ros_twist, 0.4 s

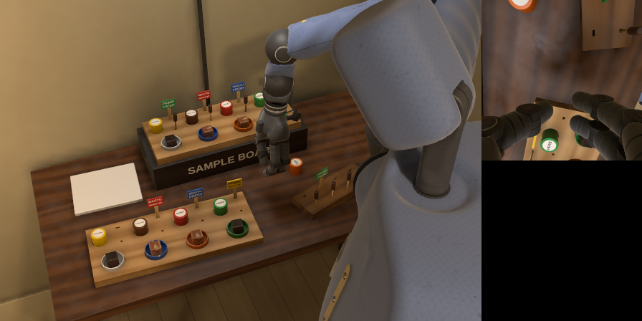R 422 -678 148, 9 11 -99, -69 73 2, 20, tips 0 -22 177, 15 20 178, -15 21 178. Base. Camera 110 559 1298, 23 -71 -66, -96 -27 -4

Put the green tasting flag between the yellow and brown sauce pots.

twist: {linear: {x: -0.203, y: -0.102, z: -0.005}, angular: {x: -0.01, y: -0.03, z: 0.15}}
gripper: {position: 0.020}
thumb: {thumb_x: 0.000, thumb_y: 0.000, thumb_z: 0.000}
index: {index_x: 0.000, index_y: 0.000, index_z: 0.000}
middle: {middle_x: 0.000, middle_y: 0.000, middle_z: 0.000}
cmd_vel: {linear: {x: 0.000, y: 0.000}, angular: {z: 0.000}}
